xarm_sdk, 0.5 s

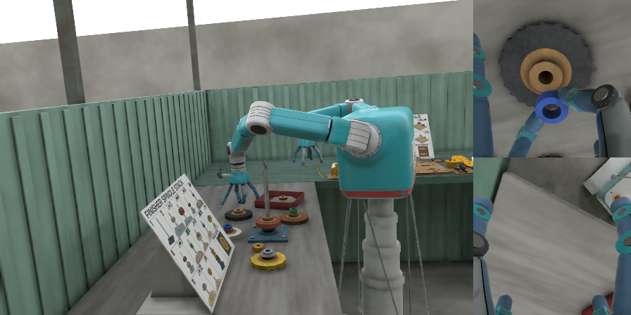R 394 -352 915, 1 0 -100, 1 100 0, 126, tips 0 -73 123, 73 0 123, 0 72 123, -72 0 123. L 528 179 851, -1 0 -100, 72 -70 -1, 21, tips 0 16 122, 83 0 119, 0 -18 122, -75 0 122. Base. Camera -199 1695 1324, 43 -89 -17, -90 -42 -7
right.set_servo_cartesian([393.8, -351.5, 914.6, 179.9, 0.4, 179.5])
right.set_gripper_position(850)
right.move_thumb(0.0, -73.1, 123.1)
right.move_index(72.7, 0.0, 123.2)
right.move_middle(0.0, 72.4, 123.3)
right.move_ring(-72.4, 0.0, 123.4)
left.set_servo_cartesian([528.4, 178.6, 850.6, -179.6, 0.4, 45.9])
left.set_gripper_position(143)
left.move_thumb(0.0, 16.4, 121.7)
left.move_index(83.0, 0.0, 118.8)
left.move_middle(0.0, -18.3, 121.5)
left.move_ring(-75.0, 0.0, 122.1)
base.move(0.0, 0.0, 0.0)

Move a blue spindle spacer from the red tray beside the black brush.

right.move_thumb(0.0, -73.0, 123.1)
right.move_index(72.2, 0.0, 123.3)
right.move_middle(0.0, 72.3, 123.4)
right.move_ring(-72.3, 0.0, 123.4)
left.set_servo_cartesian([542.7, 184.9, 821.4, -180.0, 0.2, 46.0])
left.set_gripper_position(45)
left.move_thumb(0.0, -3.6, 109.7)
left.move_index(85.6, 0.0, 116.9)
left.move_middle(0.0, 12.7, 100.5)
left.move_ring(-75.6, 0.0, 121.4)
